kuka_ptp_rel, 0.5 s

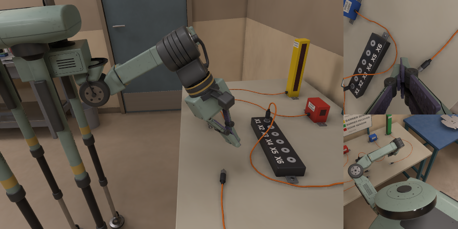R joints 6 112 78 100 94 96 -29, 566 -455 123, 44 -16 -88, -88 -24 -40, 0. Torso joints 572. Base. Camera 345 -847 437, 17 86 -48, 97 -24 -9

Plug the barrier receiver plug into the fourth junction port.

PTP_REL {A1 5.29, A2 -2.16, A3 2.35, A4 -7.65, A5 -6.39, A6 3.46, A7 16.80}
GRIP(22.9)
